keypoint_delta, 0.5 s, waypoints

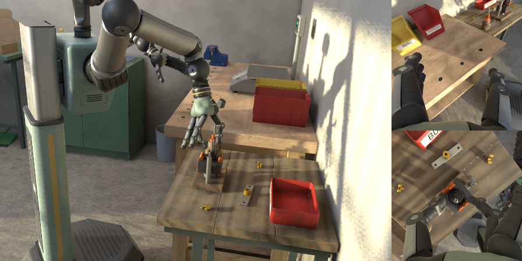R 77 480 1143, 24 93 -29, -74 -2 -67, 43, tips 0 -31 145, 23 102 129, 0 29 147, -23 98 133. L -82 416 1794, 67 48 -56, -72 25 -65, 126, tips 0 76 145, 23 -74 147, 0 -74 147, -23 -74 147. Camera 621, 2 36 93, 100 -5 0

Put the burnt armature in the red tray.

R499527501487498484516498511t500509500i500500500m500489500r500504496 L500500500
